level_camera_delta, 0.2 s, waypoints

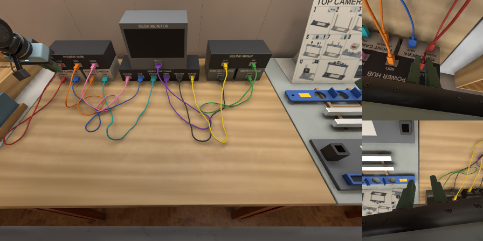R 388 201 253, -7 97 25, -97 0 -26, 32. L -468 343 503, 0 86 51, -100 0 0, 11. Base. Head 0 53. Camera 434, 0 80 60, 100 0 0

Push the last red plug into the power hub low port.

R499501502500500500500 L500500514500500500489 B500500500 E500499
